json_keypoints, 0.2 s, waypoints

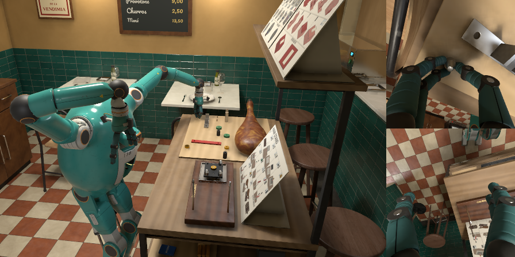R 301 -321 1194, 0 0 -100, 0 100 0, 126, tips 0 -75 146, 12 74 147, -12 74 147. L 266 754 907, 1 0 -100, 66 -75 1, 10, tips 0 16 145, 12 -15 146, -12 -7 146. Base. Camera 861 -1221 1767, -28 86 -42, 95 31 1
{"right": {"points": [300.8, -320.2, 1313.8, 301.0, -393.7, 1194.0, 300.8, -247.6, 1193.5], "thumb": [0.0, -74.9, 145.6], "index": [11.5, 73.6, 146.7], "middle": [-11.5, 73.6, 146.7]}, "left": {"points": [264.8, 754.9, 1026.9, 275.4, 743.2, 907.0, 255.7, 765.5, 906.8], "thumb": [0.0, 15.8, 145.3], "index": [11.5, -15.1, 146.3], "middle": [-11.5, -7.0, 146.4]}, "base": [0.0, 0.0, 0.000]}

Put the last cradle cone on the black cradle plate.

{"right": {"points": [301.2, -320.5, 1314.0, 301.4, -393.6, 1194.1, 301.2, -247.5, 1194.0]}, "left": {"points": [265.1, 755.3, 1027.1, 272.4, 747.3, 907.2, 259.2, 762.3, 907.0], "thumb": [0.0, 3.8, 140.3], "index": [11.5, -6.1, 143.3], "middle": [-11.5, 1.0, 142.4]}, "base": [0.0, 0.3, 0.000]}
